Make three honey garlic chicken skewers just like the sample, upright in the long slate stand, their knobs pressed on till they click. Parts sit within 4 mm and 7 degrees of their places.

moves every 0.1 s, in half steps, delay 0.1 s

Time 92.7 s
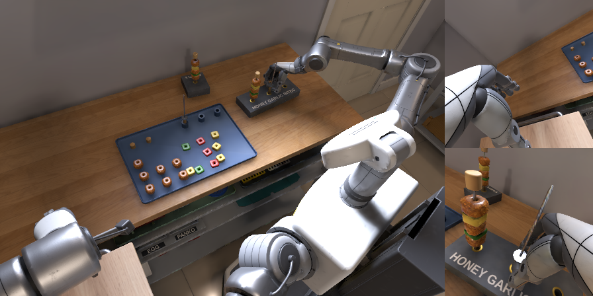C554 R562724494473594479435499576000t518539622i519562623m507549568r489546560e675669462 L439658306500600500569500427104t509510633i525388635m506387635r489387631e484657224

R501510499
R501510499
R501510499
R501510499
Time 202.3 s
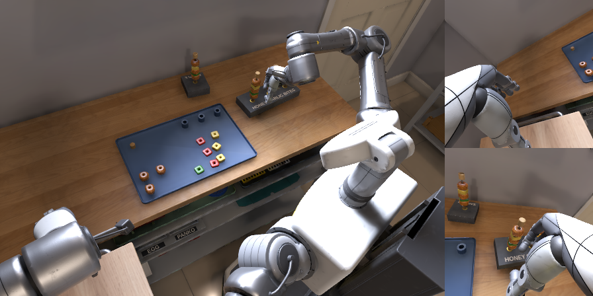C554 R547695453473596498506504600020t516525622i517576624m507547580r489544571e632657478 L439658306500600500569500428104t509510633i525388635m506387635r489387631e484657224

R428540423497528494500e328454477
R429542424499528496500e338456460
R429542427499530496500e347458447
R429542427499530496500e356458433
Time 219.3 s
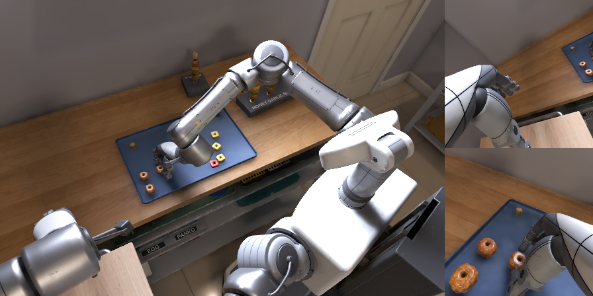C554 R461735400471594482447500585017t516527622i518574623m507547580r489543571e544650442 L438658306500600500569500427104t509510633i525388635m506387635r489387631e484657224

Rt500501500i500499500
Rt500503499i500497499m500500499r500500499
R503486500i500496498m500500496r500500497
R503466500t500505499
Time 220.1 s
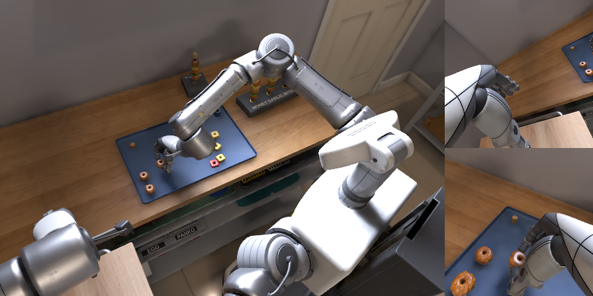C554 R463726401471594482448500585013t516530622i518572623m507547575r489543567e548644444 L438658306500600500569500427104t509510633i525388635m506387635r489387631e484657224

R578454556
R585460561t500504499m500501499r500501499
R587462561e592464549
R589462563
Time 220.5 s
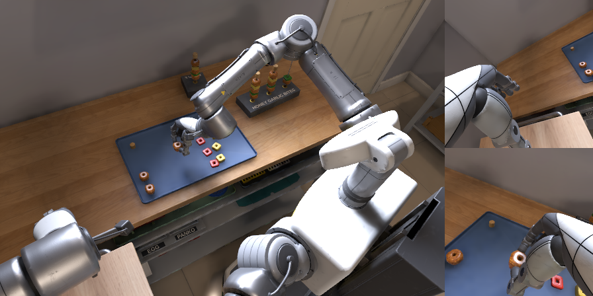C554 R478715412470594482447500585013t516530622i518572623m507547572r489544565e564635455 L439658306500600500569500427104t509510633i525388635m506387635r489387631e484657224

R590462564
R589464565
R589464565
R587462564e622484525
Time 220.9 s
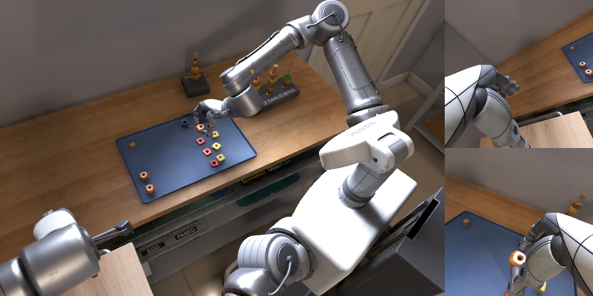C554 R496708426470594482447500585013t516530622i518572623m507548572r489545564e588629465 L439658306500600500569500427104t509510633i525388635m506387635r489387631e484657224

R589462563e627488518
R589462563e628496511
R590464564e633502504
R587464564e631508495
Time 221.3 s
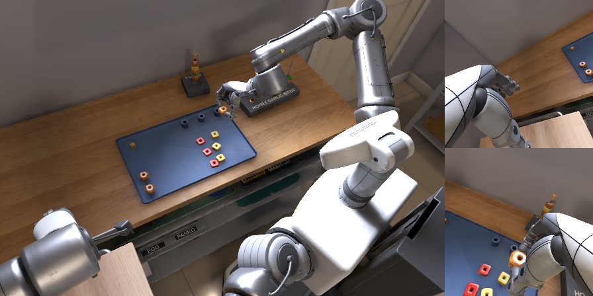C554 R515699440470594482447499585013t516530622i518572623m507548572r489545564e615627469 L438658306500600500569500427104t509510633i525388635m506387635r489387631e484657224

R587466564e629516488
R586468565e626522481
R587472570e619526474
R585474574
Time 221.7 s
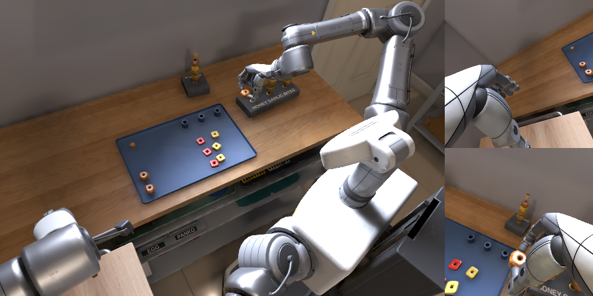C554 R533692454471594482447500585013t516530622i518572623m507548572r489545564e644630467 L439658306500600500569500427104t509510633i525388635m506387635r489387631e484657224

R583478574500498500500
R581484575
R579488579
R579490582
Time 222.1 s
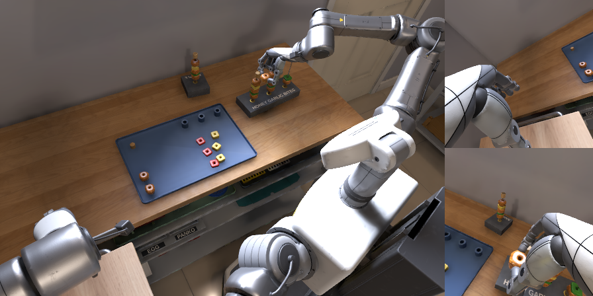C554 R551688470471594482447500585013t516530622i518572623m507548572r489545564e667637459 L439658306500600500569500427104t509510633i525388635m506387635r489387631e484657224

R576494582
R575500583
R571504584
R567506583
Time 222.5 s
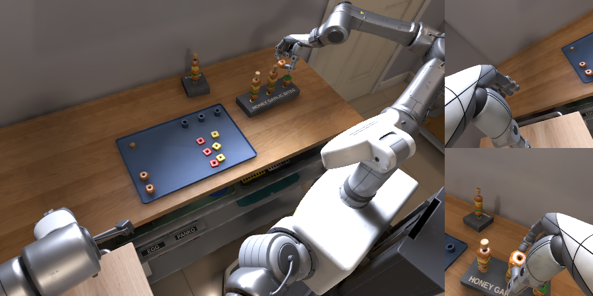C554 R567687488471594481447500584013t516530622i518572623m507548572r489545564e679642452 L439658306500600500569500427104t509510633i525388635m506387635r489387631e484657224

R557506572
R545504556
R532504538
R520502522
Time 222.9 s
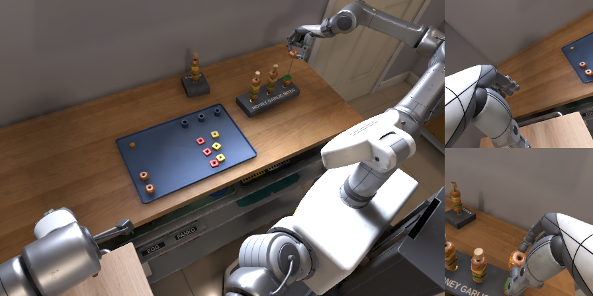C554 R579688504471594481446500584013t516530622i518572623m507548572r489545564e683644449 L439658306500600500569500427104t509510633i525388635m506387635r489387631e484657224

R509500510
hold
R501498499
hold
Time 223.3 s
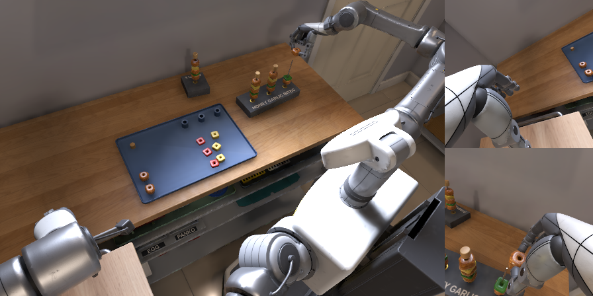C554 R582689508471594482447500585013t516530622i518572623m507548572r489545564e683644449 L439658306500600500569500427104t509510633i525388635m506387635r489387631e484657224

hold
hold
hold
R499498496
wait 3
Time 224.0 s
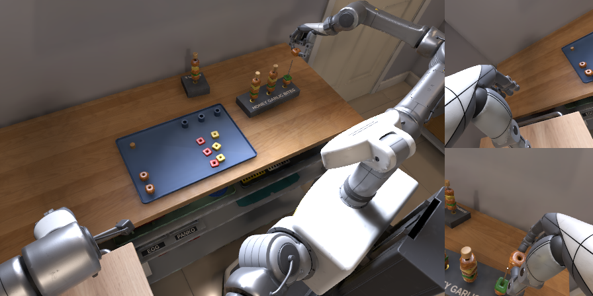C554 R582688508471594482447500585013t516530622i518572623m507548572r489545564e683644449 L439658306500600500569500427104t509510633i525388635m506387635r489387631e484657224

R493508490
R485516481
R489516485
R498516491
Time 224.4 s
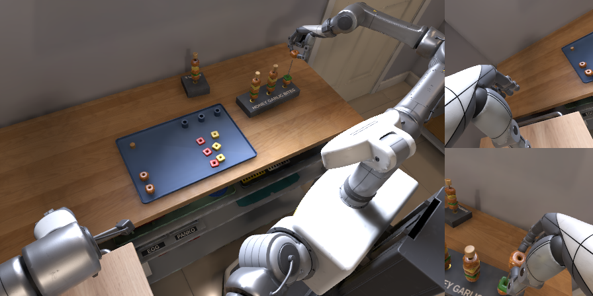C554 R580690506471594482447500585013t516530622i518572623m507548572r489545564e683644449 L439658306500600500569500428104t509510633i525388635m506387635r489387631e484657224

R503520497
R503526500
R501534499
R500542497501500499500
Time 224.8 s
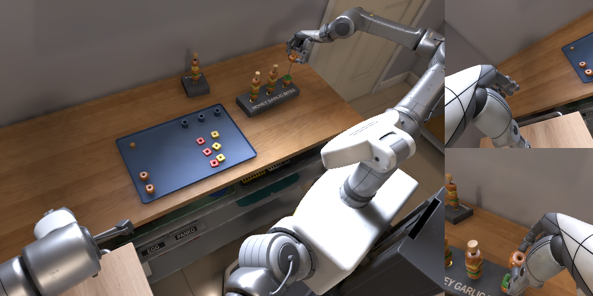C554 R580695505471594482447500585013t516530622i518572623m507548572r489545564e683645450 L439658306500600500569500427104t509510633i525388635m506387635r489387631e484657224

R500552497
R501560499
R501558499
R501546499
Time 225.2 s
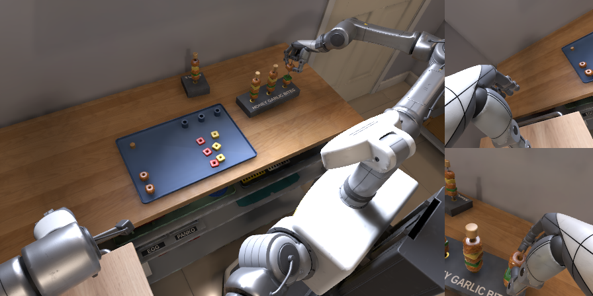C554 R580708505472594482447500585013t516530622i518572623m507548572r489545564e682646451 L439658306500600500569500427104t509510633i525388635m506387635r489387631e484657224

R501528499
R501514499
R501504499
hold
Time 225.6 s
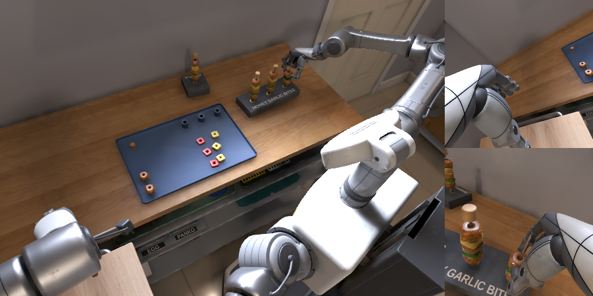C554 R579714505471594482447500585013t516530622i518572623m507548572r489545564e681646452 L439658306500600500569500427104t509510633i525388635m506387635r489387631e484657224

hold
R501500499t500502499i500498499
Rt500501500i500499500
R501500499t500499500i500501500
R501500499
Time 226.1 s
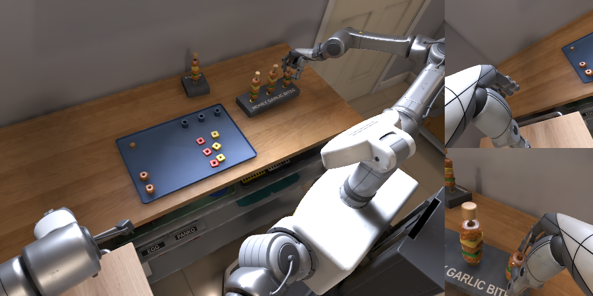C554 R580714505471594482447500585014t516530622i518572624m507548572r489545564e681646452 L439658306500600500569500428104t509510633i525388635m506387635r489387631e484657224

Rt500499500i500501500
R501494499t500498500i500501500
R501476499t500496500i500503500
R501452499
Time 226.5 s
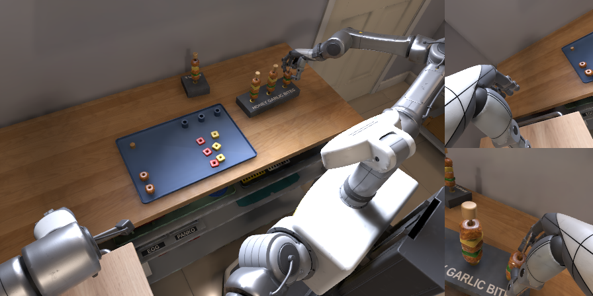C554 R580714505471594482447500585016t516528622i518574624m507548572r489545564e681646452 L439658306500600500569500427104t509510633i525388635m506387635r489387631e484657224

R500424497t500498500m500499504r500499503
R499406493i499500500m500499506r500499505
R496408471m500500506r500499505
R489418446m500500504r500500504
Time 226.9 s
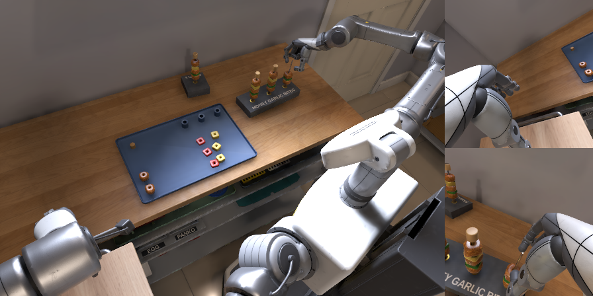C554 R579700505471594482447500585020t515525622i518576624m507547576r489544567e683645450 L439658306500600500569500427104t509510633i525388635m506387635r489387631e484657224

R479448420500502500500
R471476402
R458498400
R448512407497500500500
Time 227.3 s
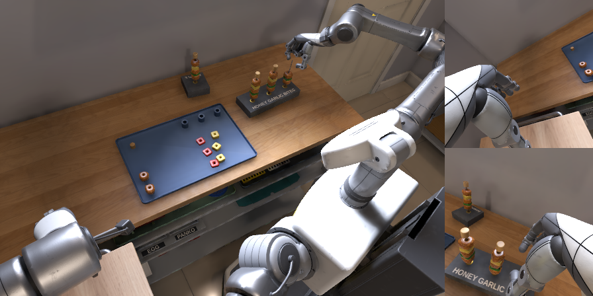C554 R575688489471594483448499585020t515525622i517576624m507547580r489544571e685644447 L439658306500600500569500428104t509510633i525388635m506387635r489387631e484657224

R438526416
R430534423499502501500
R424540431e425486557
R421542439e406484560
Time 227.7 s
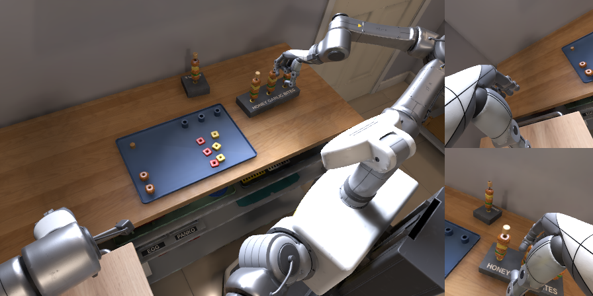C554 R562693470471594483449500586020t515525622i517576624m507547580r489544571e677642454 L439658306500600500569500428104t509510633i525388635m506387635r489387631e484657224

R421546448500502500500
R417552453
R416554457
R417554459
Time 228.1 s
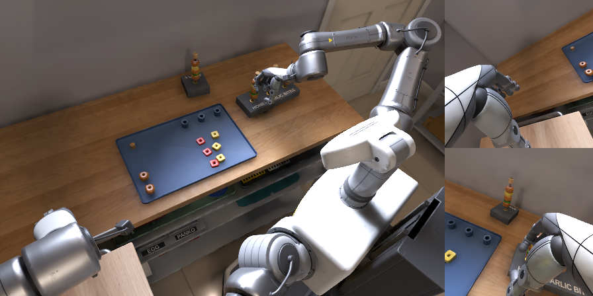C554 R544704459471594483450500586020t515525622i517576624m507547580r489544571e655640467 L439658306500600500569500428104t509510633i525388635m506387635r489387631e484657224

R417554459500502500500e368514538
R417554459e365520530
R420550462501502501500e376524520
R427548464
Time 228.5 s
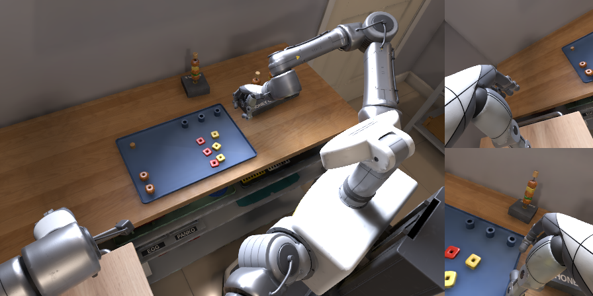C554 R526716450471594483450501587020t515525622i517576624m507547580r489544571e627643475 L438658306500600500569500428104t509510633i525388635m506387635r489387631e484657224

R442540472
R457528479
R475516487
R488508492
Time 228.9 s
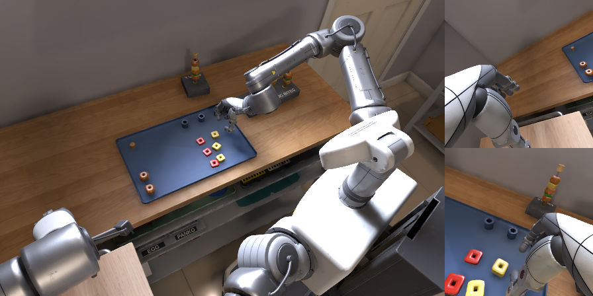C554 R512725443471594483451500587020t515525622i517576624m507547580r489544571e607649477 L438658306500600500569500428104t509510633i525388635m506387635r489387631e484657224

R497504497
hold
hold
R503498500
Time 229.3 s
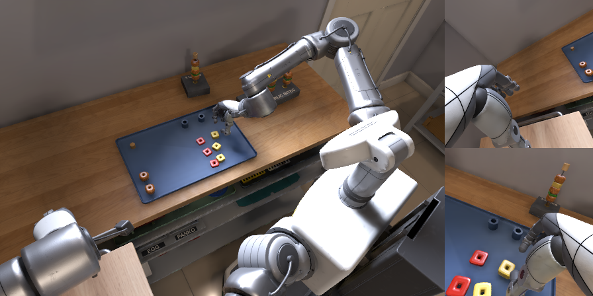C554 R510726442470594483451500587020t515525622i517576624m507547580r489544571e604650477 L438658306500600500569500427104t509510633i525388635m506387635r489387631e484657224

hold
hold
hold
R504498502
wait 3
R497516494500502500500
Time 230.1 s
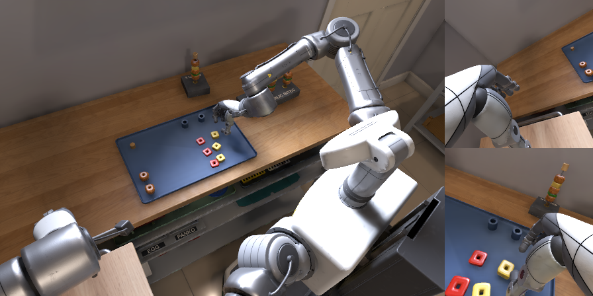C554 R510726443470594483451500587020t515525622i517576624m507547580r489544571e605650477 L438658306500600500569500427104t509510633i525388635m506387635r489387631e484657224

R491534490
R488542489
R489540491
R493528495499502501500
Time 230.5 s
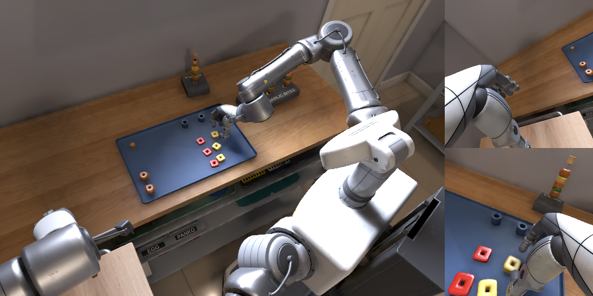C554 R508732441471594484451500587020t515525622i517576624m507547580r489544571e600654477 L438658306500600500569500428104t509510633i525388635m506387635r489387631e484657224

R497514497
hold
R501500499
hold
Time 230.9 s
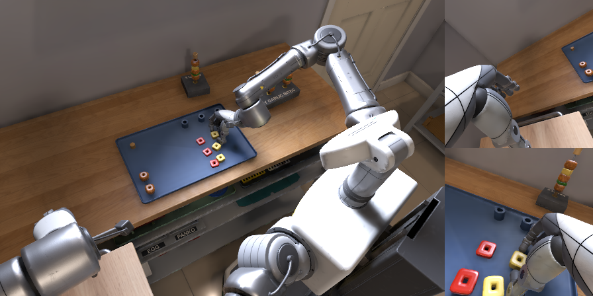C554 R507737440470594483452500588020t515525622i517576624m507547580r489544571e597658477 L438658306500600500569500427104t509510633i525388635m506387635r489387631e484657224

hold
Rt500502500i500498500
Rt501505500i501495500
Ri501495500
Rt501505500i501495500
Rt501505500i501495500
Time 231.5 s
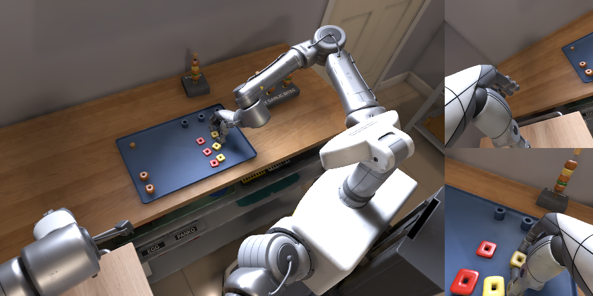C554 R507737440470594483452500588014t516529622i518572624m507547580r489544571e597658477 L438658306500600500569500428104t509510633i525388635m506387635r489387631e484657224

Rt500501500i500499500
Rt500503499i500496498m500500498r500500498
Rm500500496r500500497
R503496500t500505499i500495498r500500497
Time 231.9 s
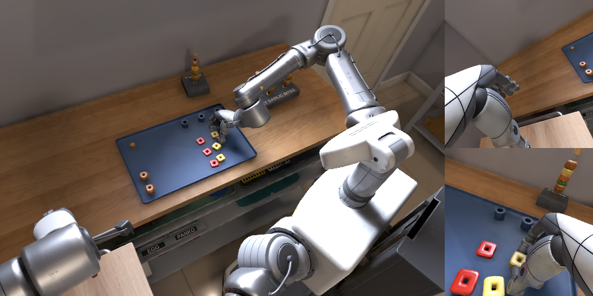C554 R507736440470594483452500588012t516530622i518570624m507547579r489544571e597658477 L438658306500600500569500427104t509510633i525388635m506387635r489387631e484657224

R503478500m500500497r500500497
R504458502m500500497r500500497e506468495
R512440505t500504499i501496499m500500497r500500497
R523430511
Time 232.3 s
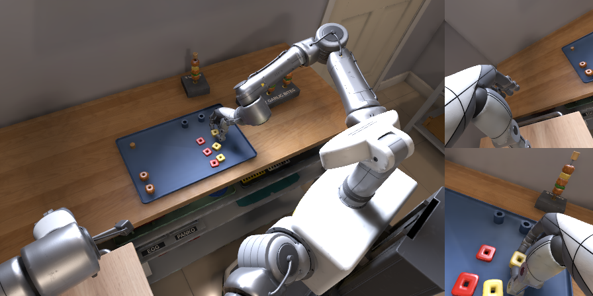C554 R507731440470594483452500588011t516531622i518569623m507547574r489544566e600652476 L438658306500600500569500427104t509510633i525388635m506387635r489387631e484657224

R541428522500498500500t500504499m500501498r500501498
R555428531
R566428537
R572430541500498500500
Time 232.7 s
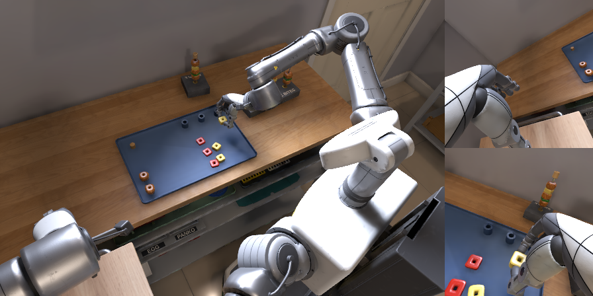C554 R515717445470594483452500588011t516531622i518570624m507548572r489545564e612645476 L438658306500600500569500427104t509510633i525388635m506387635r489387631e484657224

R574432543
R576432545
R575436548
R577444552499498499500e610492463
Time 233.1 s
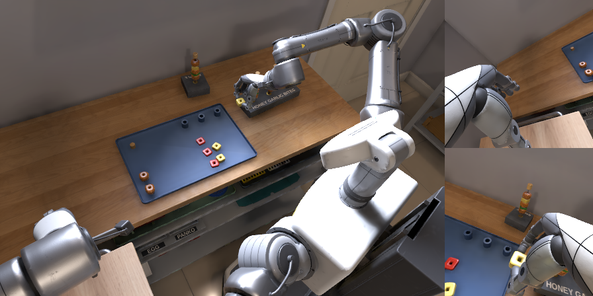C554 R530702454470594483451500587011t516531622i518570624m507548571r489545563e637639472 L439658306500600500569500427104t509510633i525388635m506387635r489387631e484657224

R578450559e607498457
R579456564500498500500e597506455
R579464566
R578472572500498500500
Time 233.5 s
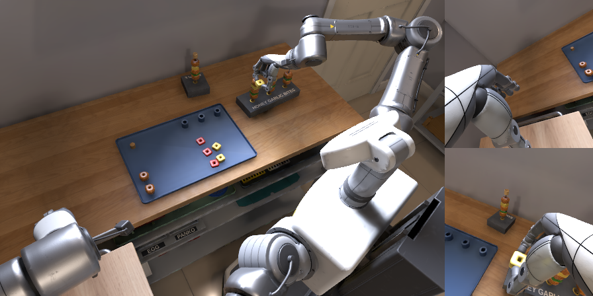C554 R546691466470594483450500587011t516531622i518570624m507548571r489545563e661639464 L439658306500600500569500428104t509510633i525388635m506387635r489387631e484657224

R575480575
R575488578500498500500
R572496580
R571504582500498500500
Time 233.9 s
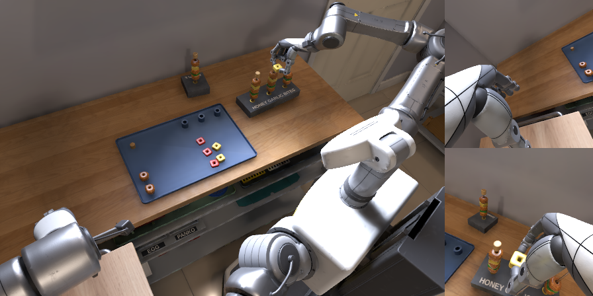C554 R562687483470594482449500586011t516531622i518570624m507548571r489545563e676642454 L439658306500600500569500427104t509510633i525388635m506387635r489387631e484657224

R565510578
R558512574501498499500
R548510559
R537508544
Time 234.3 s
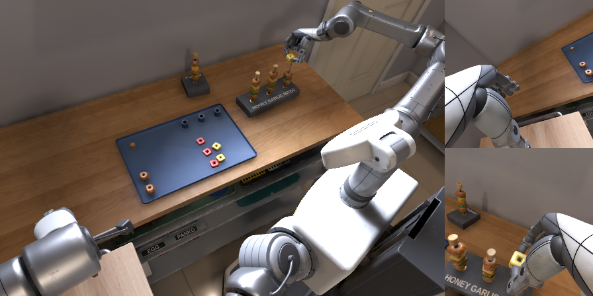C554 R576688500471594481447501585011t516531622i518570624m507548571r489545563e682644450 L439658306500600500569500427104t509510633i525388635m506387635r489387631e484657224

R524506527
R513502515
hold
hold
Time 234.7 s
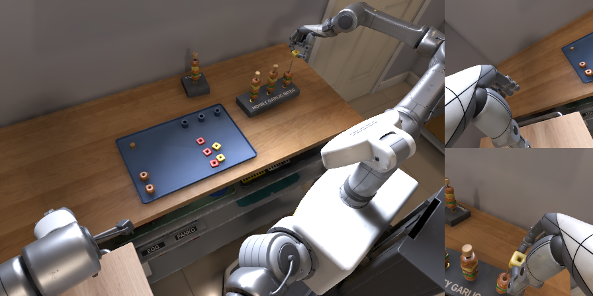C554 R582690507471594481447501585011t516531622i518570624m507548571r489545563e683644449 L439658306500600500569500427104t509510633i525388635m506387635r489387631e484657224

R501498499
R501498499
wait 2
R500498497
hold
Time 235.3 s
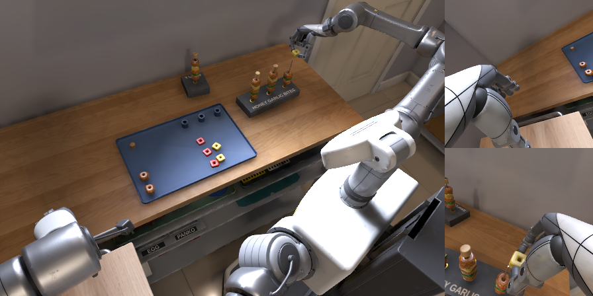C554 R582690508471594482447500585011t516531622i518570624m507548571r489545563e683644449 L439658306500600500569500427104t509510633i525388635m506387635r489387631e484657224

R500498497
hold
hold
R492506488
R485512481
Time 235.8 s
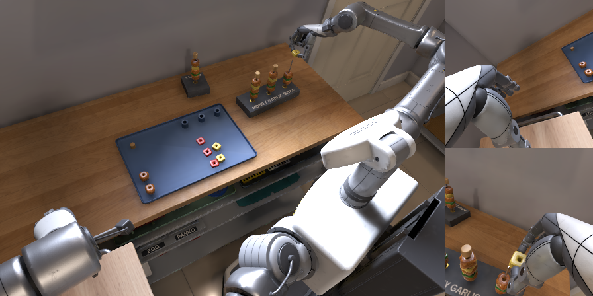C554 R581690507471594482447500585011t516531622i518570624m507548571r489545563e683644449 L439658306500600500569500427104t509510633i525388635m506387635r489387631e484657224

R489514485
R497516494
R501522499499500501500
R501528499
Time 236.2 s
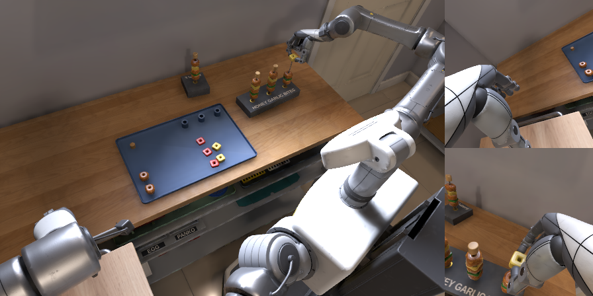C554 R579694505471594482447500585011t516531622i518570624m507548571r489545563e683644450 L439658306500600500569500427104t509510633i525388635m506387635r489387631e484657224

R500536497
R500544497
R501550499
R501548499
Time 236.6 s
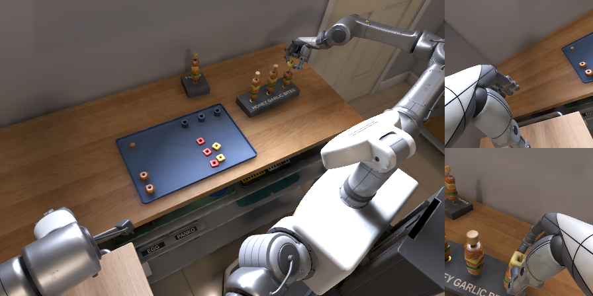C554 R579703505471594481447501585011t516531622i518570624m507548571r489545563e682645450 L439658306500600500569500427104t509510633i525388635m506387635r489387631e484657224

R501534499
R501520499
hold
hold
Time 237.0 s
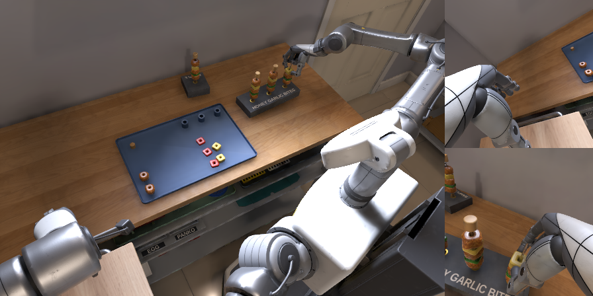C554 R579710505471594481447501585011t516531622i518570624m507548571r489545563e682646451 L439658306500600500569500427104t509510633i525388635m506387635r489387631e484657224

hold
R501500499t500502499i500498499
Rt500501500i500499500
R501502499t500499500i500501500
hold
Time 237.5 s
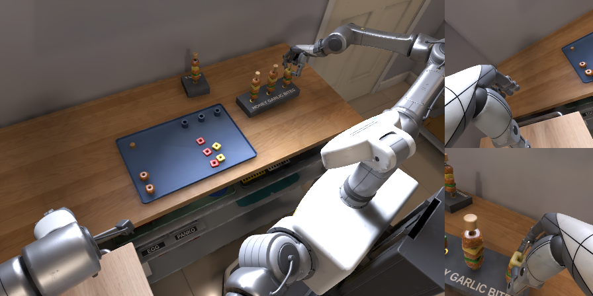C554 R579710505471594481447501585012t516530622i518570624m507548571r489545563e682646451 L439658306500600500569500427104t509510633i525388635m506387635r489387631e484657224

Rt500499500i500501500
R501494499t500498500i500501500
R501474499t499495500i499506500
R501452499t499495500m500499504r500499504
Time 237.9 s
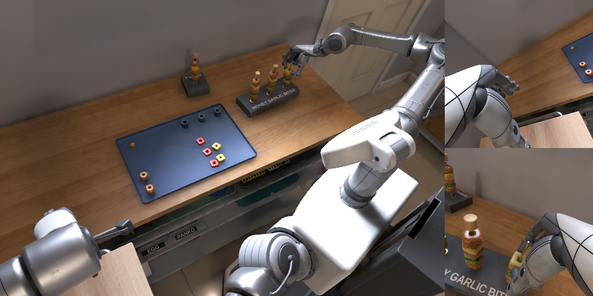C554 R579709505471594481447501585015t516528622i518572624m507548571r489545563e682646451 L439658306500600500569500427104t509510633i525388635m506387635r489387631e484657224

R499426493m500499506r500499506
R490410482500498500500m500500506r500499506
R468420459500496500500m500500504
R447444435500494500500m500500503r500500502
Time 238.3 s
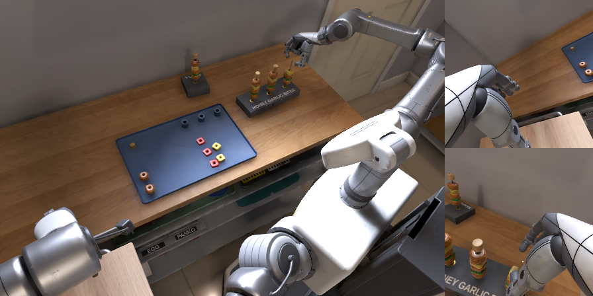C554 R578693502471594481447500585022t515524622i517577624m507547578r489543570e683645450 L439658306500600500569500428104t509510633i525388635m506387635r489387631e484657224

R433468420500494500500
R431484414500494500500e468488524
R429492413500494500500
R426496415500492500500
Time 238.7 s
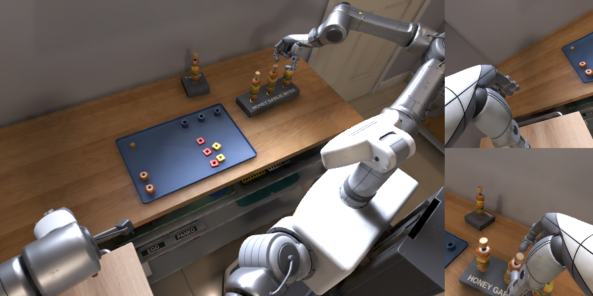C554 R563687485472594481443500582022t515524622i517577624m507547580r489543571e678643454 L439658306500600500569500428104t509510633i525388635m506387635r489387631e484657224

R425504417500492500500
R423506421499494501500
R422510422499494501500
R422512425500494500500e412480539
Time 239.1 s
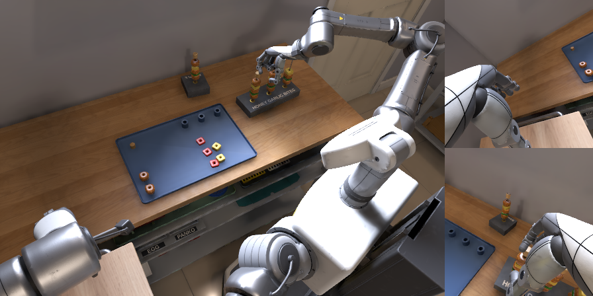C554 R547688468473594479439500580022t515524622i517577624m507547580r489543571e665640462 L439658306500600500569500428104t509510633i525388635m506387635r489387631e484657224

R420516426501492501500e403480536
R419520428e396484534
R417524432499494501500e387490530
R417528435500494500500e383494525
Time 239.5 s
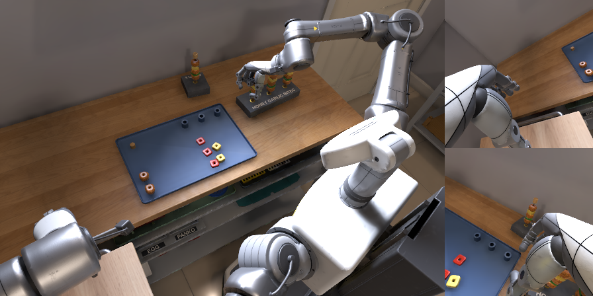C554 R529693452474594478436500577022t515524622i517577624m507547580r489543571e644637469 L439658306500600500569500428104t509510633i525388635m506387635r489387631e484657224

R418532436500494500500e382496518
R418532439501494501500
R418532439501494501500
R418532439500494503500
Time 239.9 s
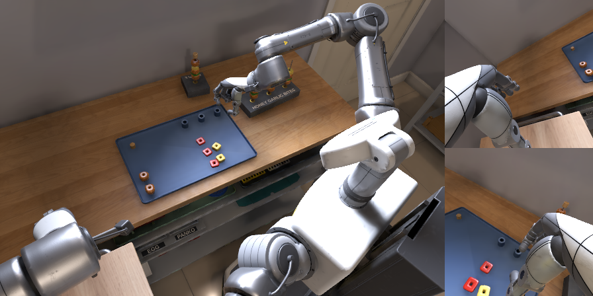C554 R508701436475594477432500573022t515524622i517577624m507547580r489543571e612636473 L438658306500600500569500428104t509510633i525388635m506387635r489387631e484657224

R417534440500494503500
R417534440500494500500e386514481
R417532440500494500500
R417532440500494503500
